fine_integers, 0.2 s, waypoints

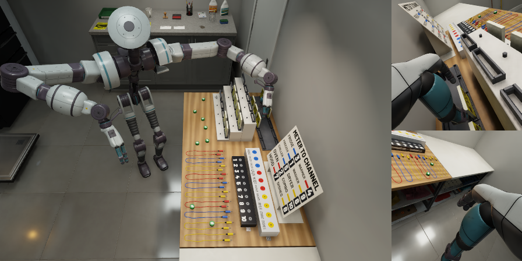R 579 -308 1097, 0 0 -100, 100 0 0, 119, tips 21 -14 152, 30 130 154, 6 130 155. L 641 704 985, -4 -12 -99, -89 46 -2, 50, tips 21 -10 153, 21 -106 155, 9 -55 93. Base. Camera 1521 -386 2194, -58 35 -73, 51 86 1
57880,-30765,109737,22223,22199,-1,11900,2126,-1356,15191,2996,12956,15361,573,13025,15452,64115,70363,98452,15729,-26000,1305,5011,2123,-982,15338,2103,-10592,15461,877,-5473,9304,0,0,0

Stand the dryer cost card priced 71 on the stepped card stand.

57846,-30775,109711,22230,22201,-1,11900,2125,-1353,15192,2996,12954,15362,572,13023,15453,64118,70327,98482,15738,-26013,1293,4980,2123,-1014,15339,2102,-10571,15461,878,-5483,9305,5,2,-1
